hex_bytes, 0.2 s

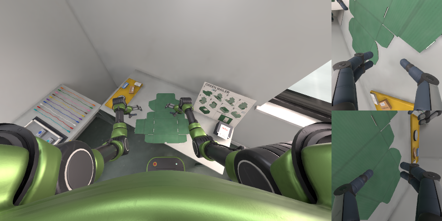R 30 888 476, -69 65 32, -54 -75 38, 60, tips 0 -39 145, 12 38 146, -12 38 146. L -253 898 460, 58 77 26, -68 64 -37, 60, tips 0 39 146, 12 -38 146, -12 -38 146. Base. Head 0 62. Camera 992, 0 88 47, 100 0 0

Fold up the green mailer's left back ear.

7DF7558127458936EC86B8008008008008008008008008008687239988868708D4877800800800800800800800800800800800800800800
